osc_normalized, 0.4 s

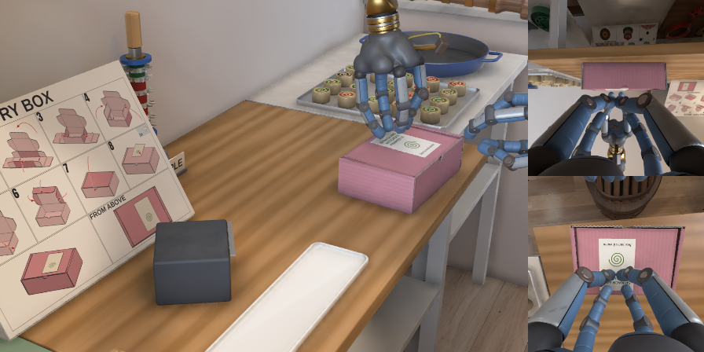R 611 -102 109, -21 1 -98, 75 65 -15, 29, tips 0 -15 179, 15 0 179, -5 33 186, -33 7 186. L 436 -88 109, 88 -7 -47, -27 73 -62, 31, tips 0 8 176, 10 -3 177, 0 -42 179, -43 0 179. Base. Camera 158 1192 647, 45 -78 -43, -87 -50 -1

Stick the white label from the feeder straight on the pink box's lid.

[-0.042, 0.004, 0.020, -0.015, -0.308, 0.013, 0.89, 0.000, 0.000, 0.000, 0.000, 0.000, 0.000, 0.028, -0.102, -0.042, 0.096, -0.047, -0.042, -0.006, -0.001, 0.003, 0.000, 0.000, 0.000, 0.71, 0.000, 0.000, 0.000, 0.000, 0.000, 0.000, 0.000, 0.000, 0.000, 0.000, 0.000, 0.000, 0.000, 0.000, 0.000]
